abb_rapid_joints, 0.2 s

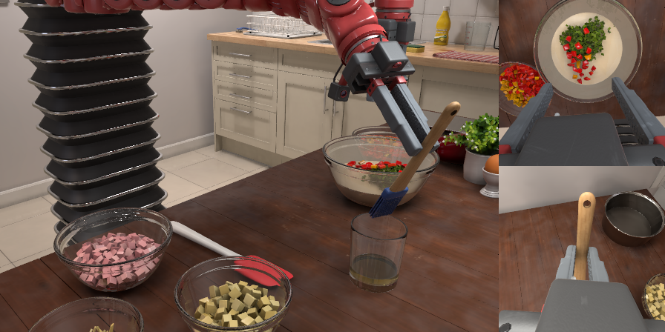R joints 3 30 -13 1 -42 -19 57, 899 -90 235, 73 -29 -62, -36 -93 0, 16. L joints 45 34 -27 2 10 -35 12, 682 206 220, 0 0 -100, 0 -100 0, 80. Torso joints 724. Camera 1125 -613 415, -66 66 -37, 71 71 0
T_ROB_R: MoveAbsJ [3.1,29.6,-13.2,0.5,-41.9,-18.9,57.2], vmax, fine, tool0;
T_ROB_R: g_MoveTo 15.7;
T_ROB_L: MoveAbsJ [45.1,33.9,-27.3,2.2,9.9,-35.1,11.6], vmax, fine, tool0;
T_ROB_L: g_MoveTo 80.0;
Set_torso [724.1];

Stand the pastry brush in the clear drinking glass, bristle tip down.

T_ROB_R: MoveAbsJ [2.2,28.0,-12.7,1.5,-44.1,-18.7,57.5], vmax, fine, tool0;
T_ROB_R: g_MoveTo 0.2;
